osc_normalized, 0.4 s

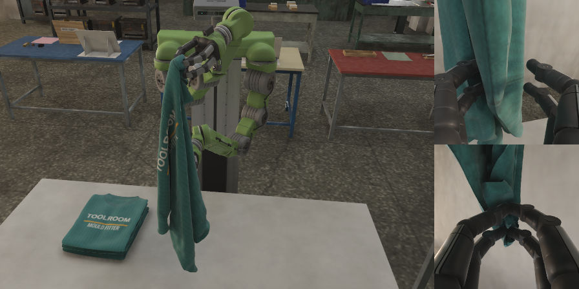R 690 -81 850, 75 -59 -31, 62 79 0, 0, tips 18 -1 146, 18 7 148, -18 7 147, -18 -8 147. L 665 -124 485, 95 -31 -4, -31 -95 1, 50, tips 18 33 147, 18 -33 147, -18 -33 147, -18 33 147. Base. Camera 1604 5 1160, -86 0 -51, 0 100 1

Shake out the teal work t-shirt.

[-0.002, 0.000, 0.001, 0.000, 0.000, 0.000, 1.00, 0.000, 0.000, 0.000, 0.000, 0.000, 0.000, 0.000, 0.000, 0.000, 0.000, 0.000, 0.000, -0.002, 0.000, 0.001, 0.000, 0.000, 0.000, 0.21, 0.000, 0.000, 0.000, 0.000, 0.000, 0.000, 0.000, 0.000, 0.000, 0.000, 0.000, 0.000, 0.000, 0.000, 0.000]
